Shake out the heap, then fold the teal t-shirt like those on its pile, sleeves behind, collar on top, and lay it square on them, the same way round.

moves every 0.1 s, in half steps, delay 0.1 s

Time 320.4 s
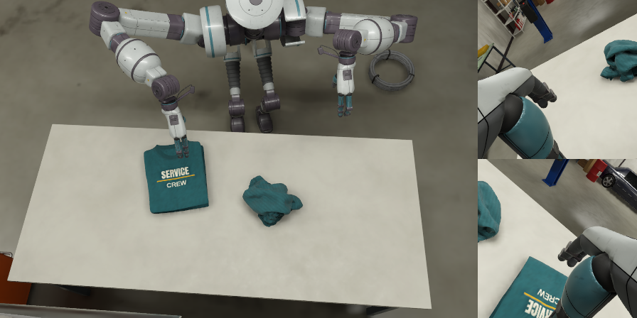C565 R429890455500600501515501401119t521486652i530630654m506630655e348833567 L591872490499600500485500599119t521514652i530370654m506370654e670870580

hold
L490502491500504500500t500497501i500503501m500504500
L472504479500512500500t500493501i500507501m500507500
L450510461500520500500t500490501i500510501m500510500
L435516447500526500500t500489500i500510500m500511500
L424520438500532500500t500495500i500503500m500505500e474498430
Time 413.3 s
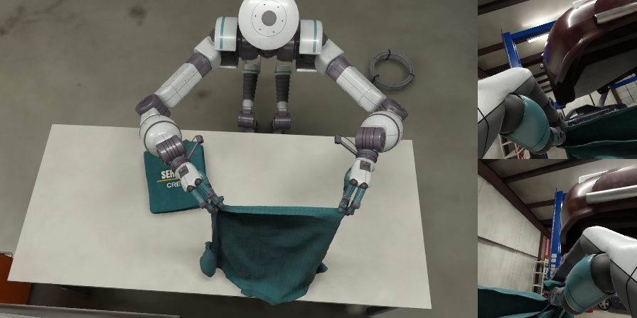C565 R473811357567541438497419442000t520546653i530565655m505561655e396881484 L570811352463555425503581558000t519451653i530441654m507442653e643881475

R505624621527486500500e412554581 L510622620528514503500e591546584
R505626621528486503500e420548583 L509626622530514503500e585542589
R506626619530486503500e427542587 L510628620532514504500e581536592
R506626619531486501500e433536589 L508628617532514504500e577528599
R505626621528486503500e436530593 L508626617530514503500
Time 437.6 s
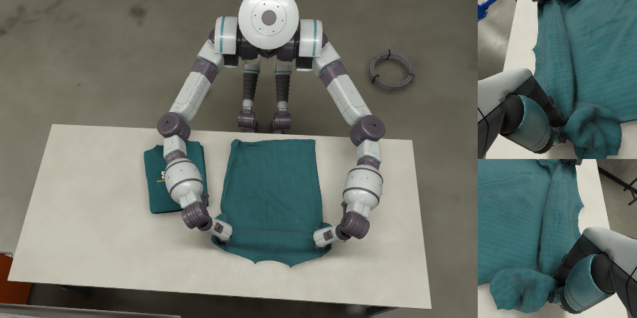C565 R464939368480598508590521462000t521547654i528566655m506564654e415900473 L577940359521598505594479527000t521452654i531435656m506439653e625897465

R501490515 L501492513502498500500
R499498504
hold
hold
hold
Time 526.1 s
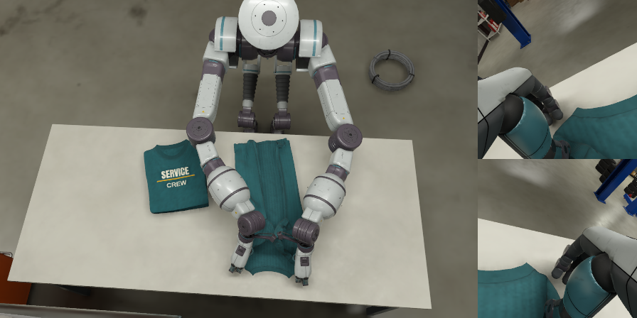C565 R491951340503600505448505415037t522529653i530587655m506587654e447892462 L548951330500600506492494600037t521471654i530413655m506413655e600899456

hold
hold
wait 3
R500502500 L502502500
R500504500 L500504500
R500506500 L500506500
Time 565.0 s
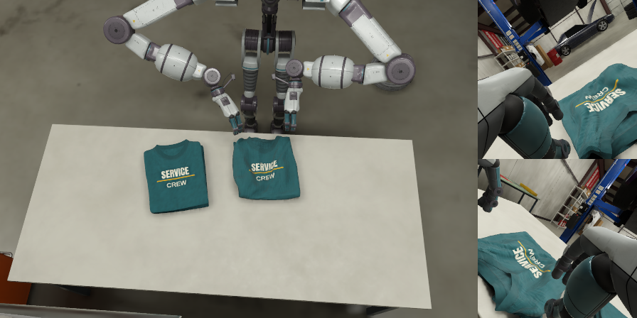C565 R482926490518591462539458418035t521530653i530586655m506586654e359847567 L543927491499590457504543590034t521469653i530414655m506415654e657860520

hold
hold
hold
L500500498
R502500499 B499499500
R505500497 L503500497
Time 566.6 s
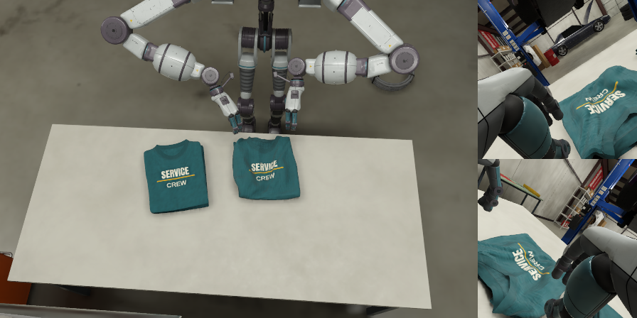C565 R482923489518591463541459418035t521530653i530586655m506586654e357848565 L544924491497591459505541591034t521469653i530414655m506415654e659855528

R520500484 L521500482e515478508 B492490500
R521500482 L521500482 B491489500
R521500480e516504469 L521500482 B491489500
R520500478 L521500480 B491488500
R524498479 L524498479 B491488500
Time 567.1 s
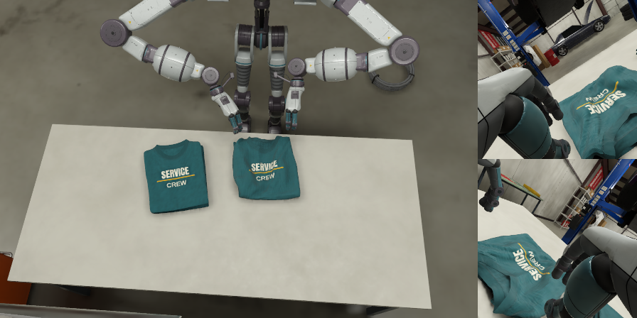C565 R482923489518591463541459418035t521530653i530586655m506586654e356850564 L544924491497591459505541591034t521469653i530414655m506415654e658850535

R526502479 L524502479 B490488500
R526500478 L524500477 B489487500
R525500475 L526498478 B489486500
R524498477 L526498478 B489486500
R526500478 L525500475 B489486500
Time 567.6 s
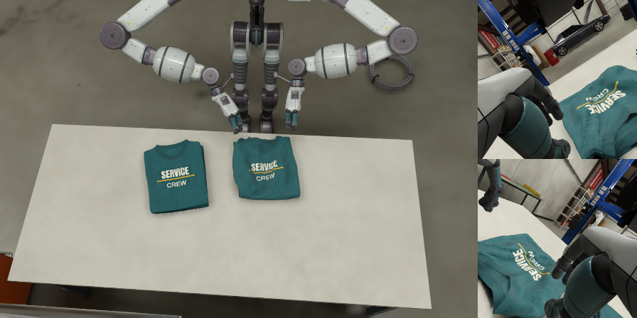C565 R482923489518591463541459418035t521530653i530586655m506586654e354853561 L544924491497591459505541591034t521469653i530414655m506415654e657846546

R527500474e523506464 L527500474 B489486500
R529500474e524504463 L529500474 B489486500
R529498474 L528500476 B489486500
R527498476 L528500476e511480513 B488486500
R527498476 L527500476 B488486500
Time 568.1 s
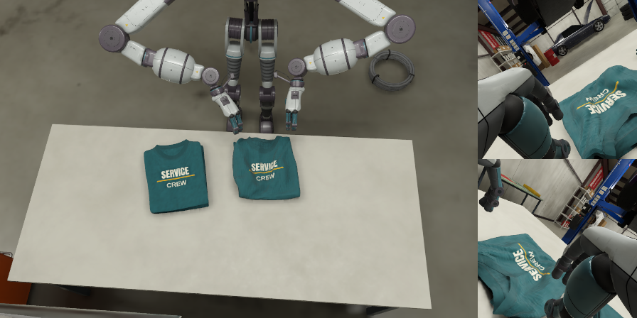C565 R482924489518591464541459418035t521530653i530586655m506586654e353854559 L545924491497591459505541591034t521469653i530414655m506415654e654842556

R527498476 L527498476 B488486500
R528500476 L527500476 B489486500
R527500474 L527500476 B489486500
R527500476 L527502476 B489486500
R525500475e525502473 L527500476 B489486500
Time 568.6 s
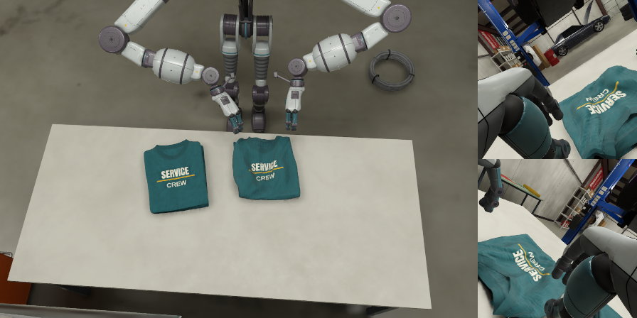C565 R482923489518591463541459418035t521530653i530586655m506586654e353856559 L545924491497591459505541591034t521469653i530414655m506415654e650838566

R526498479e526500471 L524498477 B490486500
R524500477 L524498477 B490487500
R524502479 L524502479 B490488500
R524500477 L524500479 B490488500
R523498481 L523500481 B491488500
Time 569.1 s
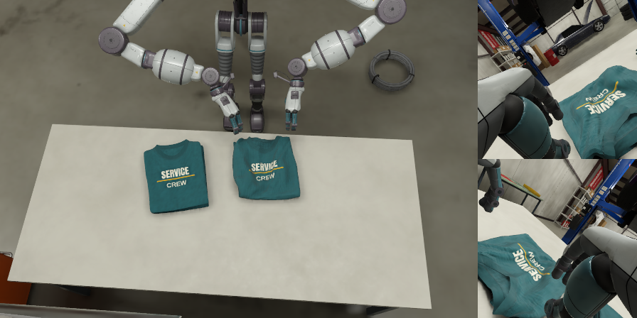C565 R482923489518591464541459418035t521530653i530586655m506586654e352857558 L544924491497591459505541591034t521469653i530414655m506415654e646835575

R523500483 L521500482 B491489500
R519500482 L521500480e503488503 B491490499
R519500482 L521500482 B492490500
R518498484e516496483 L518500484 B493491500
R516498483 L516500485 B494492500
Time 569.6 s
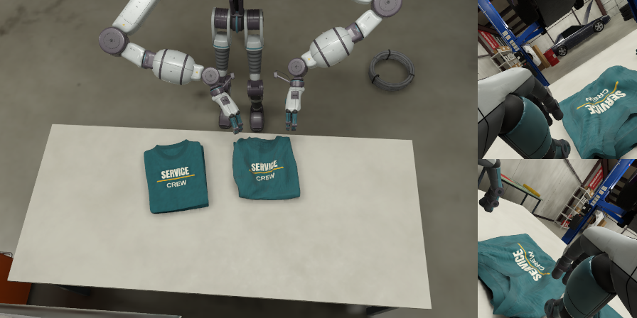C565 R482924489518591464541459418035t521530653i530586655m506586654e352859558 L545924491497591459505541591034t521469653i530414655m506415654e642833582

R514500485 L514500485 B494492500
R513504489 L515502487500500498500 B494493500
R511500490 L511500490 B495494500
R511498490 L508498492 B495495500
R510500492 L510500492 B496495500
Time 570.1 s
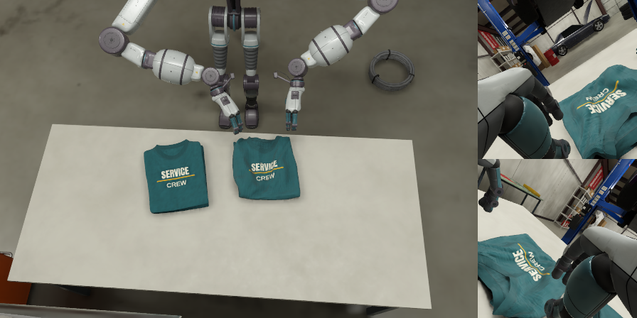C565 R482923489518591463541459418035t521530653i530586655m506586654e352858558 L545924490498591459506541591034t521469653i530414655m506415654e639832586

R510500494 L508500492 B497496500
R505500495 L506500493 B498497500
R503500495 L503500495 B498498500
B499498500
R502500499 L502500500
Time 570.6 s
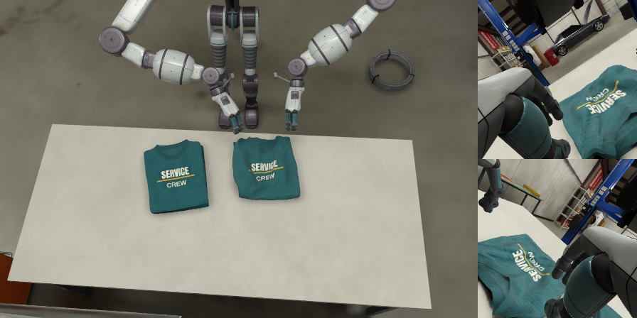C565 R482923489518591463541459418035t521530653i530586655m506586654e352859559 L545924490498591459506541591034t521469653i530414655m506415654e637832589

hold
hold
hold
hold
hold
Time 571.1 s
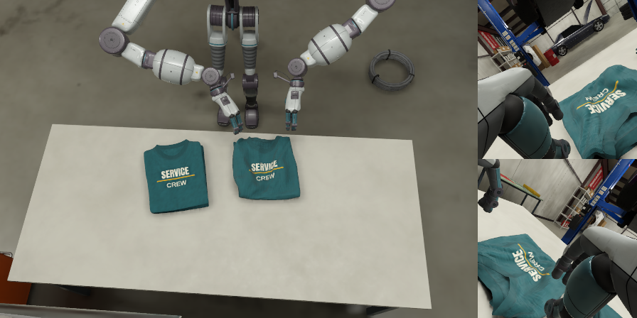C565 R482923489518591463541459418035t521530653i530586655m506586654e352859559 L545924491498591459506541591034t521469653i530414655m506415654e637832589

R501502494504502501500t500498500i500502500m500502500 L499502494504502499500t500502500i500499500m500498500
R503506486508506502500t500494500i500506500m500506500 L501506486507506498500t500505500i500495500m500495500
R508508475510508502500t500491500i500509500m500509500 L503510478511508498500t500508500i500492500m500492500
R509512471513510505500t500489500i500510500m500510500 L504514474515510497500t500510500i500490500m500490500
R509514471513512505500t500489500i500511500m500511500 L503514472515510497500t500511500i500489500m500489500
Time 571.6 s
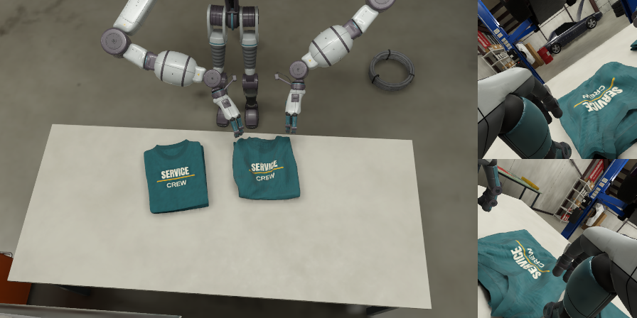C565 R483925486516593467539463415046t521525653i530591655m506591654e355858556 L545925489498593463509537592043t521474653i530410655m506410654e637831588

R507516473513512505500t500489500i500511500m500511500 L500514473515512497500t500512500i500489500m500489500
R506520475515510506500t500489500i500510500m500510500e533490473 L501520478515512497500t500512500i500489500m500489500
R508518477515510506500i500507500m500507500e534486471 L501518478515512497500t500509500i500492500m500492500
R507520479515512506500e535490476 L503520478515510497500
R507522481513512505500e534498479 L502522482517510498500
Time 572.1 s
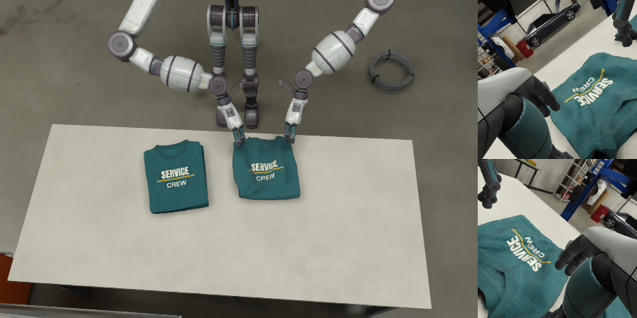C565 R484930480508597479531478408079t521508653i530608655m505608654e363856549 L545930482497597477520523595079t521492653i530392655m505392655e634828582

R504520483514512503500e531498483 L502522484517512498500
R503524488514512503500 L499524487515512497500
R500526490513512505500 L500524490515510497500
R504526493513510505500 L499526494515510497500
R503530497511506505500 L499528496511506498500e483488469
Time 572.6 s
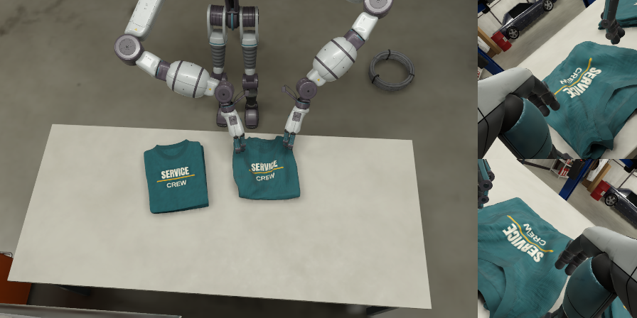C565 R485936476502600491521490403080t521508653i530609655m505609654e371856545 L545936479498600491530509595081t521493653i530392655m505392654e630825575

R500532498508502502500 L500532498507502498500
R500536500506500501500e511508498 L500534500507500498500
R499532498504500501500 L500534498
R500532498504500501500 L499534498504500499500
R500540502506500501500 L501540502505500497500
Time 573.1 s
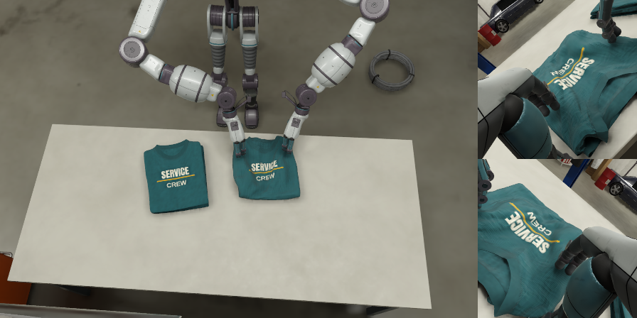C565 R485943476501600497520497402080t521508653i530609655m505609654e376858544 L545943478499600497532503595081t521493653i530392655m505392654e626824568

R500528498 L498526500504500499500
R500516498502500500500 L499516498
R500510502 L500510500
hold
hold
